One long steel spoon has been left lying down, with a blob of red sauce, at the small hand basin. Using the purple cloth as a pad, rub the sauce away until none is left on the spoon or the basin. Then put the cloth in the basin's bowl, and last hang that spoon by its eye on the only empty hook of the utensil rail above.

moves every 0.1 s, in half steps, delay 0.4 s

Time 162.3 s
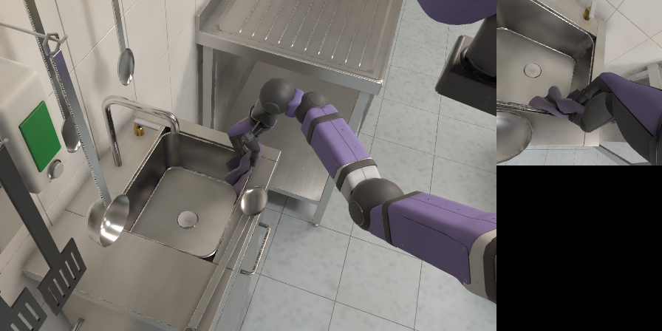C552 R516722430523595480428530562004t515530623i525549619m506549624r492529564l483531556e570667361

R487504495
R497502497503500503500
R500500500
R500500500
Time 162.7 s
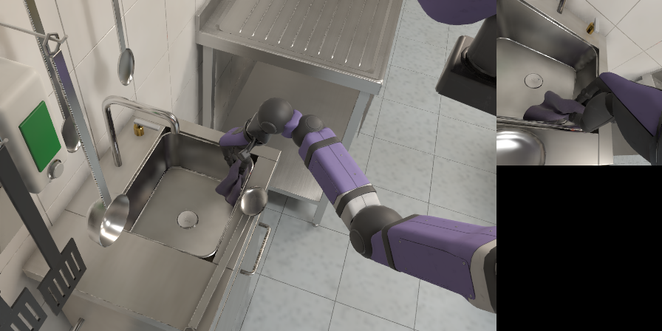C552 R509725426513599489424517562004t516531623i525549620m506550624r492529564l483531556e571675352

hold
hold
hold
hold
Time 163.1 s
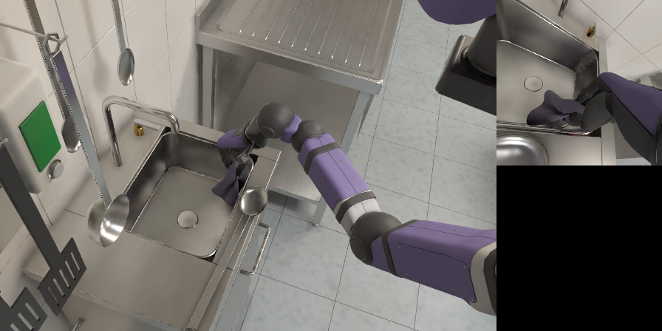C552 R508726426511599491423514563004t516531623i525550620m506550624r492529564l483531556e571677350

hold
hold
hold
hold
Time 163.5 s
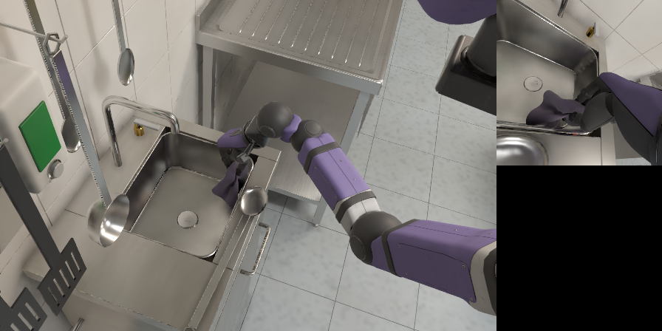C552 R508726426511599491423514563004t516531623i525550620m506550624r492529564l483531556e571677350

hold
hold
hold
hold
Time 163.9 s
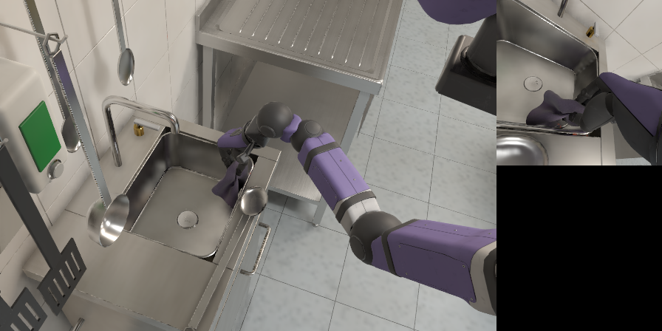C552 R508726426511599491423514563004t516531623i525550620m506550624r492529564l483531556e571677350

hold
hold
hold
hold
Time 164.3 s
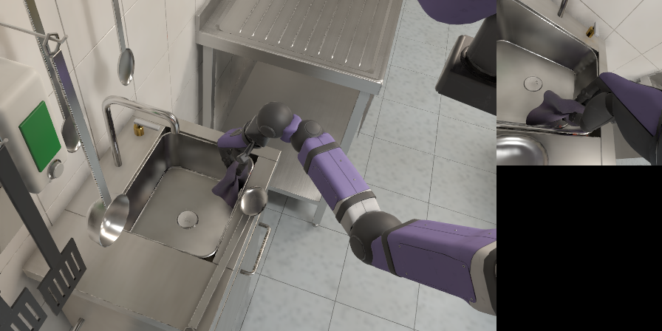C552 R508726426511599491423514563004t516531623i525550620m506550624r492529564l483531556e571677350

hold
hold
hold
hold
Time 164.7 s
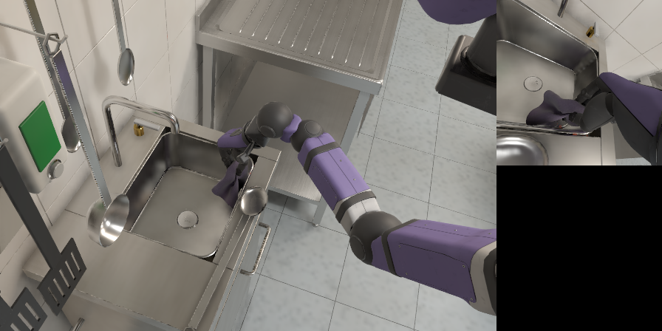C552 R508726426511599491423514563004t516531623i525550620m506550624r492529564l483531556e571677350

hold
hold
hold
hold
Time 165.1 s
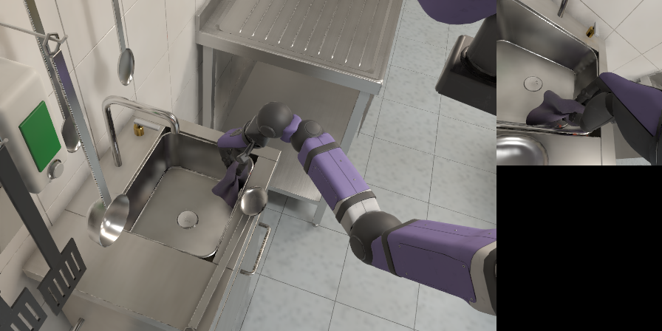C552 R508726426511599491423514563004t516531623i525550620m506550624r492529564l483531556e571677350

hold
hold
hold
hold
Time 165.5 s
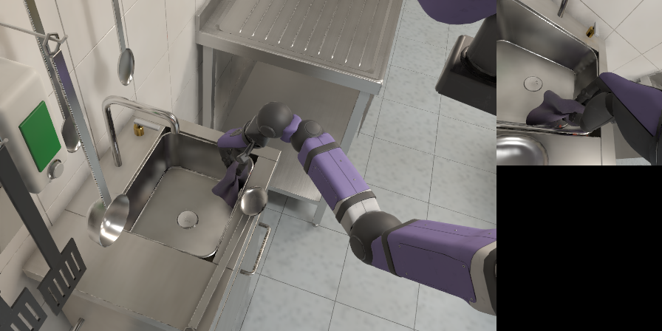C552 R508726426511599491423514563004t516531623i525550620m506550624r492529564l483531556e571677350

hold
hold
hold
hold
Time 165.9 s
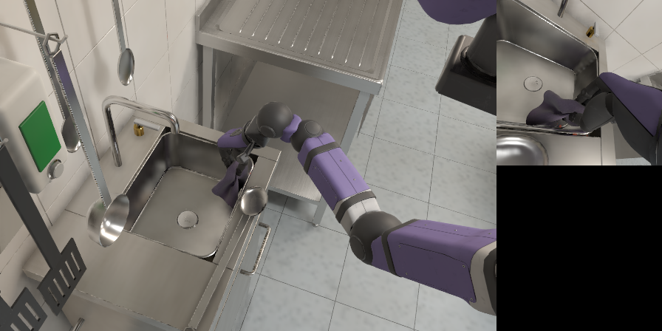C552 R508726426511599491423514563004t516531623i525550620m506550624r492529564l483531556e571677350

hold
hold
hold
hold
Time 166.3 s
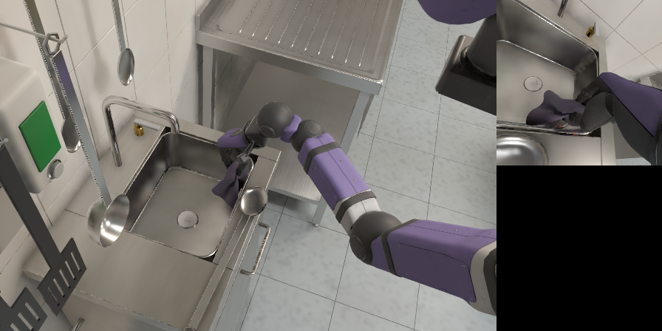C552 R508726426511599491423514563004t516531623i525550620m506550624r492529564l483531556e571677350

hold
hold
hold
hold
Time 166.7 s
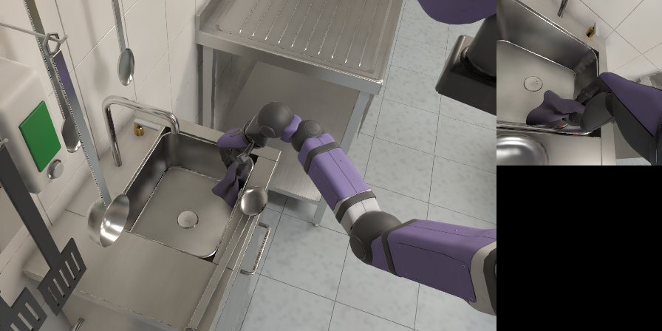C552 R508726426511599491423514563004t516531623i525550620m506550624r492529564l483531556e571677350

hold
hold
hold
hold
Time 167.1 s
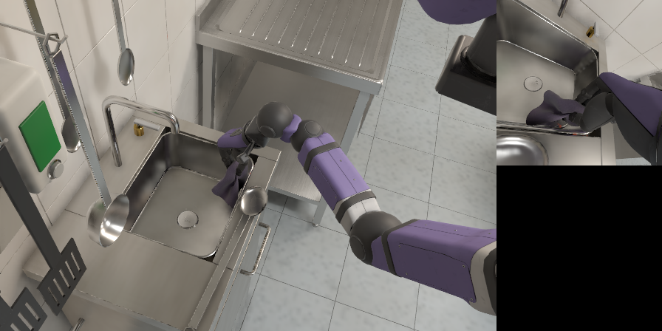C552 R508726426511599491423514563004t516531623i525550620m506550624r492529564l483531556e571677350

hold
hold
hold
hold
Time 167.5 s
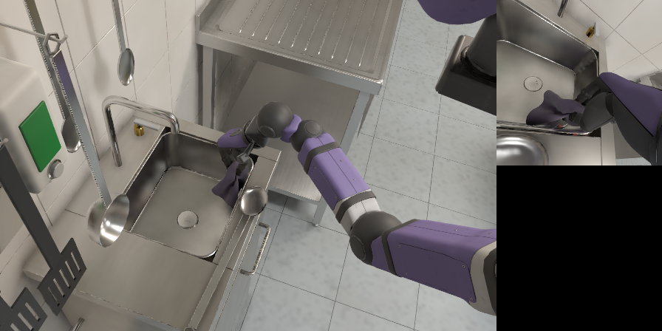C552 R508726426511599491423514563004t516531623i525550620m506550624r492529564l483531556e571677350

hold
hold
hold
hold
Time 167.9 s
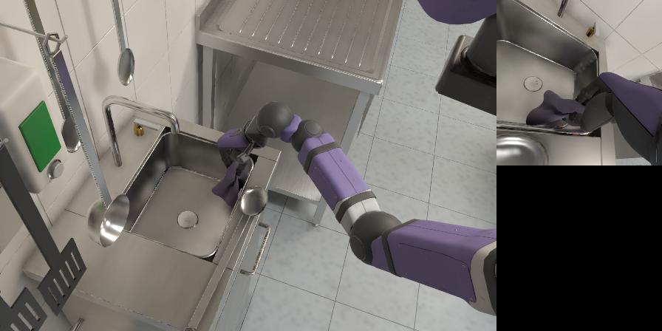C552 R508726426511599491423514563004t516531623i525550620m506550624r492529564l483531556e571677350

hold
hold
hold
hold
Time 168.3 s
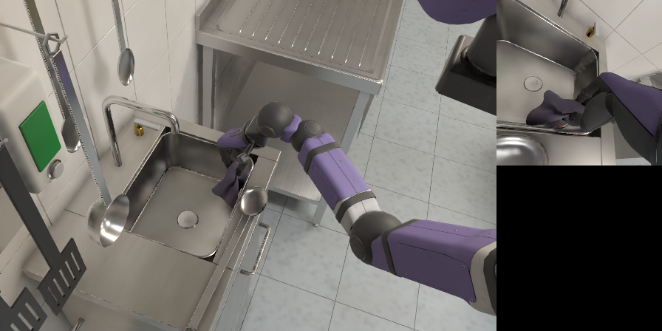C552 R508726426511599491423514563004t516531623i525550620m506550624r492529564l483531556e571677350

hold
hold
hold
hold
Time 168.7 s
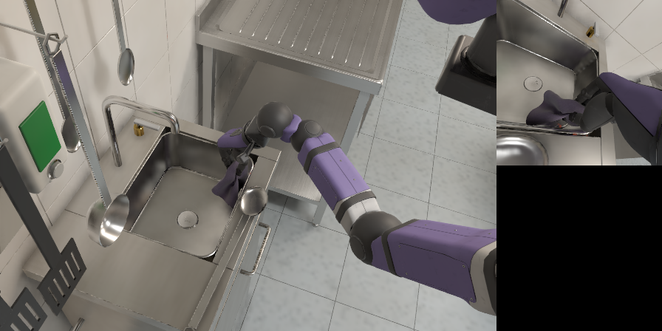C552 R508726426511599491423514563004t516531623i525550620m506550624r492529564l483531556e571677350

hold
hold
hold
hold
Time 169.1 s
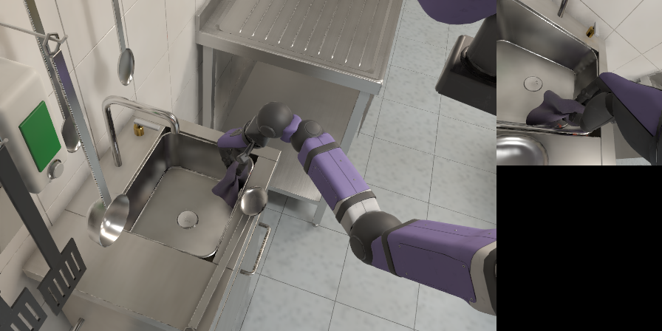C552 R508726426511599491423514563004t516531623i525550620m506550624r492529564l483531556e571677350

hold
hold
hold
hold
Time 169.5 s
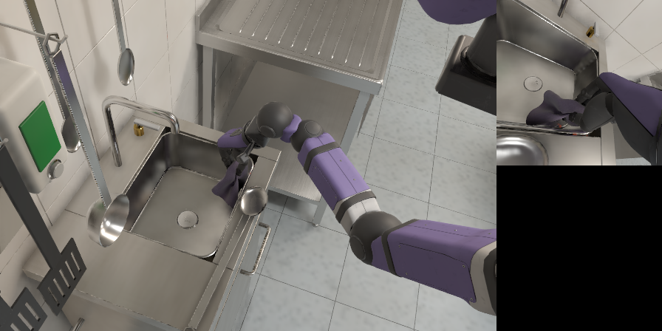C552 R508726426511599491423514563004t516531623i525550620m506550624r492529564l483531556e571677350

hold
hold
hold
hold
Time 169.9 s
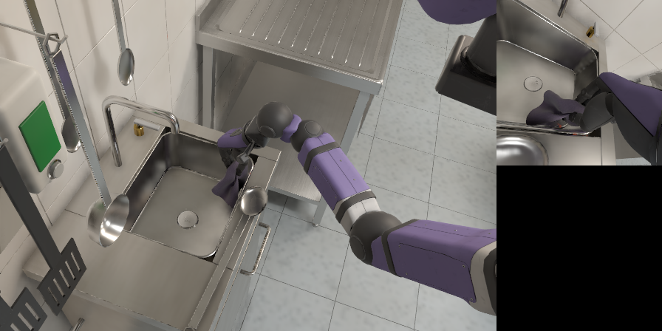C552 R508726426511599491423514563004t516531623i525550620m506550624r492529564l483531556e571677350

hold
hold
hold
hold
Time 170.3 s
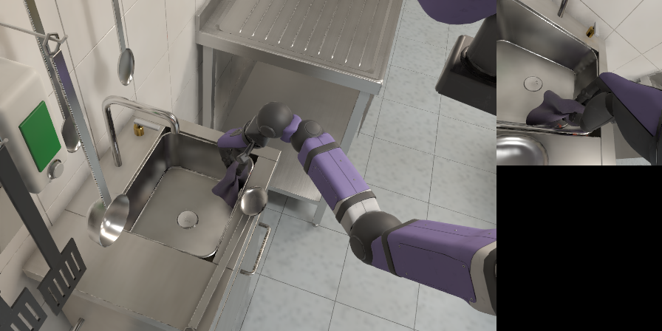C552 R508726426511599491423514563004t516531623i525550620m506550624r492529564l483531556e571677350

hold
hold
hold
hold
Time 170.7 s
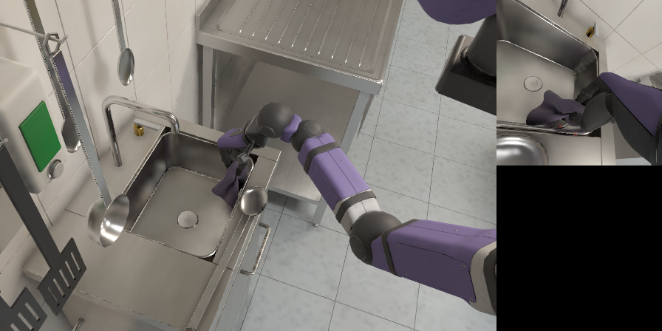C552 R508726426511599491423514563004t516531623i525550620m506550624r492529564l483531556e571677350

hold
hold
hold
hold
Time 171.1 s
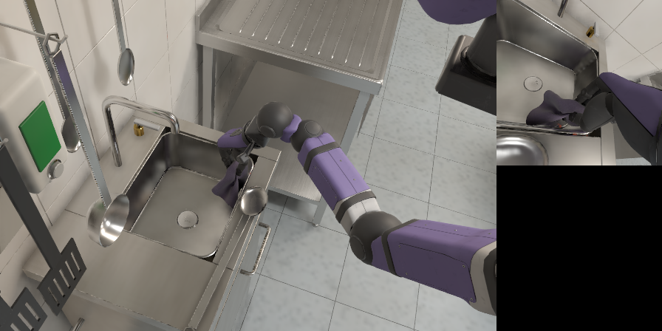C552 R508726426511599491423514563004t516531623i525550620m506550624r492529564l483531556e571677350

hold
hold
hold
hold
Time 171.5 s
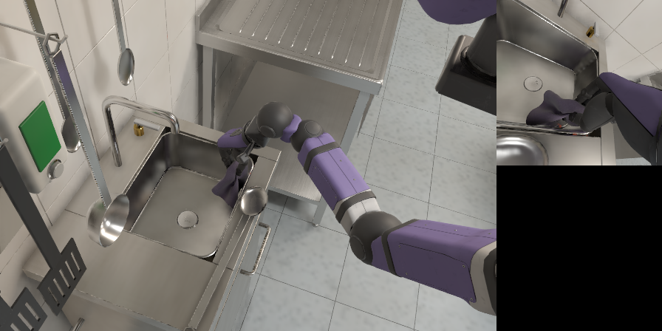C552 R508726426511599491423514563004t516531623i525550620m506550624r492529564l483531556e571677350

hold
hold
hold
hold
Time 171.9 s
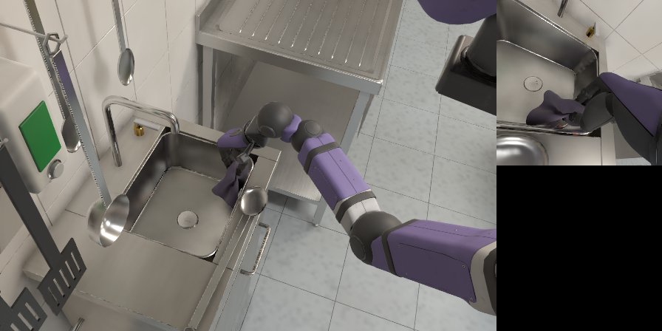C552 R508726426511599491423514563004t516531623i525550620m506550624r492529564l483531556e571677350

R501494501504504496500
R503490503509510489500
R500488503509512486500
R500488500506510489500
